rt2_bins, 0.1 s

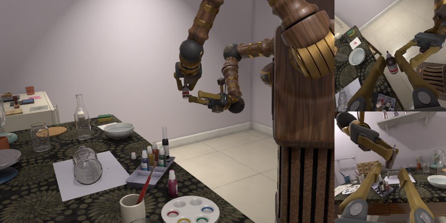R 410 -25 191, 61 73 31, 78 -49 -39, 42. L 443 7 239, 31 -70 -64, -93 -36 -7, 23. Camera 148 1036 418, 33 -91 -25, -94 -33 -6

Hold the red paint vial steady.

0 128 128 128 128 128 128 147 128 128 128 127 128 128 211
